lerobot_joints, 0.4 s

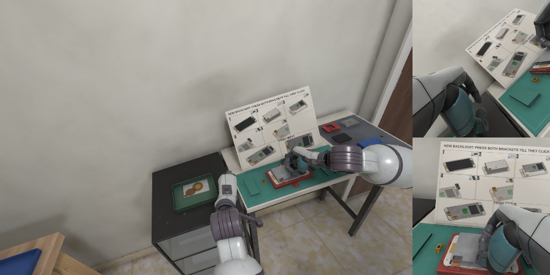R joints 50 36 -40 124 7 -84 91, 694 -108 32, 32 37 -87, 84 -53 9, 0, tips 24 48 133, 28 64 135, 9 56 79. L joints 43 33 -18 111 44 -46 -12, 780 158 65, 51 -21 -83, -65 53 -54, 3, tips 24 -41 133, 27 -75 135, 9 -54 93. Torso joints 474. Camera 353 385 729, 72 -32 -61, -55 -81 -21
{"right_j1.pos": 49.8, "right_j2.pos": 35.8, "right_j3.pos": -40.3, "right_j4.pos": 123.8, "right_j5.pos": 7.5, "right_j6.pos": -83.8, "right_j7.pos": 90.5, "right_grip.pos": 0, "right_thumb_x.pos": 24.2, "right_thumb_y.pos": 48.3, "right_thumb_z.pos": 132.7, "right_index_x.pos": 27.8, "right_index_y.pos": 64.3, "right_index_z.pos": 135.4, "right_middle_x.pos": 9.0, "right_middle_y.pos": 55.8, "right_middle_z.pos": 79.0, "left_j1.pos": 43.3, "left_j2.pos": 32.5, "left_j3.pos": -17.8, "left_j4.pos": 110.7, "left_j5.pos": 44.4, "left_j6.pos": -45.9, "left_j7.pos": -11.8, "left_grip.pos": 3, "left_thumb_x.pos": 23.9, "left_thumb_y.pos": -41.0, "left_thumb_z.pos": 133.3, "left_index_x.pos": 26.6, "left_index_y.pos": -75.2, "left_index_z.pos": 134.9, "left_middle_x.pos": 8.9, "left_middle_y.pos": -53.8, "left_middle_z.pos": 92.9, "t1.pos": 474.4}

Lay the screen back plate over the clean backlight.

{"right_j1.pos": 49.2, "right_j2.pos": 35.8, "right_j3.pos": -40.5, "right_j4.pos": 123.2, "right_j5.pos": 7.3, "right_j6.pos": -82.7, "right_j7.pos": 90.3, "right_grip.pos": 0, "right_thumb_x.pos": 25.2, "right_thumb_y.pos": 54.5, "right_thumb_z.pos": 129.7, "right_index_x.pos": 28.8, "right_index_y.pos": 58.0, "right_index_z.pos": 132.0, "right_middle_x.pos": 9.1, "right_middle_y.pos": 55.0, "right_middle_z.pos": 79.6, "left_j1.pos": 43.3, "left_j2.pos": 32.5, "left_j3.pos": -17.8, "left_j4.pos": 110.7, "left_j5.pos": 44.3, "left_j6.pos": -45.9, "left_j7.pos": -11.8, "left_grip.pos": 3, "left_thumb_x.pos": 24.0, "left_thumb_y.pos": -40.6, "left_thumb_z.pos": 133.3, "left_index_x.pos": 26.7, "left_index_y.pos": -76.0, "left_index_z.pos": 134.9, "left_middle_x.pos": 8.8, "left_middle_y.pos": -54.0, "left_middle_z.pos": 92.3, "t1.pos": 474.4}
